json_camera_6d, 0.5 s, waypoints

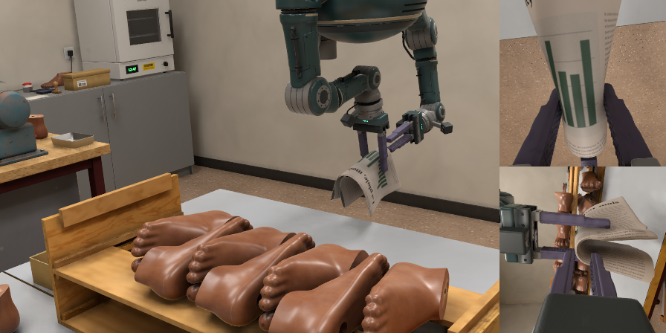R 363 -58 1640, -65 40 -64, 18 91 38, 16. L 315 -3 1598, 18 90 39, -73 -15 67, 40. Camera 585, -7 -96 -27
{"right": {"position": [0.363, -0.058, 1.640], "rotation": [-0.737, -0.133, 0.663, 0.181, 0.906, 0.383], "gripper": 0.016}, "left": {"position": [0.315, -0.003, 1.598], "rotation": [-0.658, 0.405, -0.635, -0.732, -0.146, 0.666], "gripper": 0.040}}

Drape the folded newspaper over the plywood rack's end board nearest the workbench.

{"right": {"position": [0.363, -0.058, 1.639], "rotation": [-0.737, -0.136, 0.662, 0.179, 0.905, 0.385], "gripper": 0.016}, "left": {"position": [0.281, 0.000, 1.592], "rotation": [-0.658, 0.404, -0.635, -0.732, -0.145, 0.666], "gripper": 0.039}}
